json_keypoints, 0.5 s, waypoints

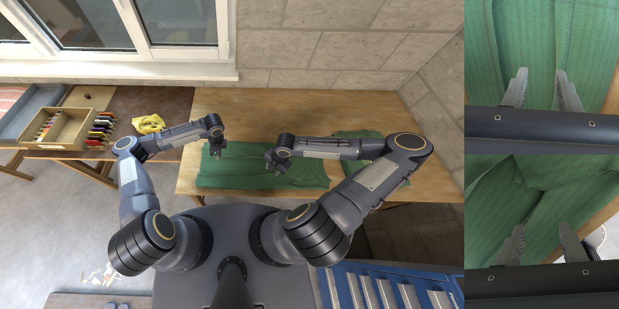R 353 -209 847, 0 0 -100, -72 -69 0, 42. L 448 50 853, -1 1 -100, 100 -10 -1, 33. Base. Head -2 61. Camera 39 -4 1583, 48 -2 -88, -4 -100 0
{"right": {"points": [353.4, -208.5, 967.2, 375.7, -187.0, 847.2, 331.0, -230.1, 847.2]}, "left": {"points": [449.3, 48.9, 973.4, 475.0, 47.0, 853.3, 421.9, 52.3, 853.6]}, "base": [0.0, 0.0, 0.000], "head": [-0.042, 1.064]}

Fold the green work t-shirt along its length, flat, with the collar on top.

{"right": {"points": [353.4, -208.5, 967.2, 375.7, -187.1, 847.2, 330.9, -230.2, 847.2]}, "left": {"points": [454.7, 20.9, 965.5, 480.9, 19.1, 845.4, 427.6, 23.0, 845.7]}, "head": [-0.044, 1.063]}
